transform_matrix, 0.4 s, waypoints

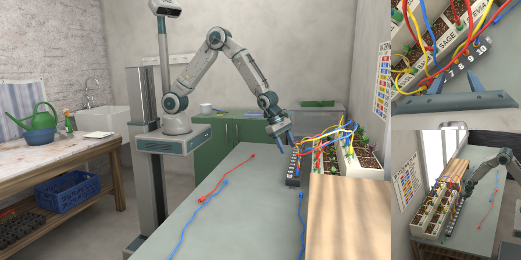R 621 -33 119, 39 0 -92, -54 -81 -23, 55. Base. Camera 718 -1151 472, -42 88 -23, 91 42 -6
matrix: 0.745 -0.540 0.392 0.621 -0.587 -0.809 0.002 -0.033 0.316 -0.231 -0.920 0.119; gripper: 0.055
base: 0.000 0.000 0.000

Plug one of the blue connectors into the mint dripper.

matrix: 0.487 -0.827 0.281 0.626 -0.871 -0.484 0.087 -0.105 0.064 -0.288 -0.956 0.130
